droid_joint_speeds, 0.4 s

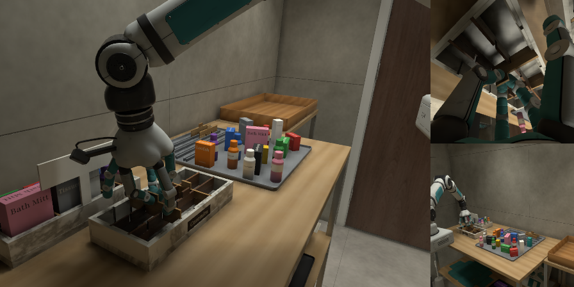R joints -28 59 65 -9 65 133, 649 273 73, -6 -20 -98, -16 -96 21, 2, tips 0 -7 144, 89 -29 145, 6 8 147, -6 7 147, -43 -14 147. Torso joints 721. Base. Camera 377 707 354, 32 -89 -32, -94 -35 5

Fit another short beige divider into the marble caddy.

[0.02, 0.05, -0.09, 0.06, 0.08, -0.07, 1.00, 0.000, 0.000, 0.000, 0.000, 0.000, 0.000, 0.000, 0.000, 0.000, 0.000, 0.000, 0.000, 0.000, 0.000, 0.000, 0.000, 0.000, 0.000, 0.000]
